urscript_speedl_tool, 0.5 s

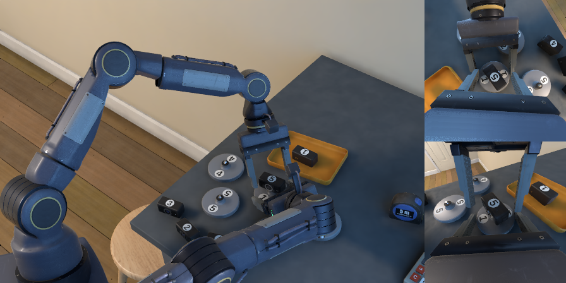R 11 1274 1095, -38 52 76, 89 0 45, 89. L 6 1231 1104, 12 87 -48, -97 -1 -25, 73. Camera 2162, -8 70 71, 99 11 0

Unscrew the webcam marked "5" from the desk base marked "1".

speedl(in_tool([0.000, 0.000, 0.000, 0.00, 0.00, 0.00]), a=5) # right
rq_move(85) # right
speedl(in_tool([-0.005, -0.002, 0.008, -0.71, 0.00, 1.26]), a=5) # left
rq_move(85) # left
